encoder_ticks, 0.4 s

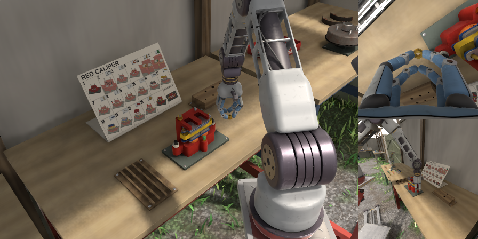R joints 83 49 99 0 32 -93, 268 -578 928, 0 -1 -100, 98 18 0, 13, tips 18 -14 147, 18 15 147, -18 7 145, -18 -8 145. Torso joints 548. Base. Camera 420 529 1752, 4 -79 -61, -100 -1 -5
2990,2607,3171,2044,2411,991,13,18,-14,147,18,15,147,-18,7,145,-18,-8,145,548,0,0,2048

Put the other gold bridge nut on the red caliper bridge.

2898,2555,3137,2052,2496,964,0,18,-9,145,18,6,145,-18,6,144,-18,-7,144,548,0,0,2048
